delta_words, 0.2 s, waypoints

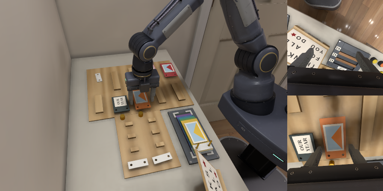R 8 526 514, 0 100 0, 97 0 23, 69. L 307 355 61, 0 100 0, 56 0 -83, 110. Base. Camera 551, 2 70 71, 100 -3 0

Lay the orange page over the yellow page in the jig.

R down 4 away 1 tipaway 0 L right 0 tipaway 0 B500500500
